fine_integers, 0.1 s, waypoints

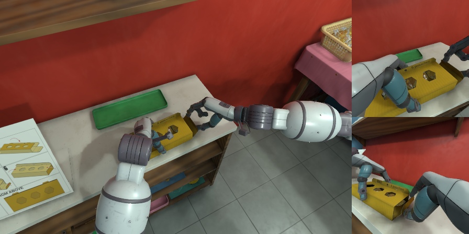R 799 -94 56, 33 56 -76, 86 16 49, 26, tips 21 26 153, 22 91 155, 9 54 93. L 812 76 41, 0 -35 -94, -100 9 -3, 102, tips 21 0 153, 30 -129 154, 6 -116 155. Base. Camera 397 222 782, 51 -29 -81, -51 -86 -1
79910,-9365,5597,-16891,-23352,-10647,2647,2085,2557,15327,2208,9051,15463,869,5437,9297,81235,7615,4054,19378,-21263,3784,10195,2125,14,15345,2969,-12882,15364,626,-11559,15454,0,0,0

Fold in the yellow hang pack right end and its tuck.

80063,-9021,5160,-16021,-23733,-10542,2645,2202,2550,15363,2190,8994,15561,865,5442,9277,81218,7586,3719,19390,-21280,3775,8641,2119,-2429,15340,3025,-12196,15542,691,-10475,15416,12,2,0
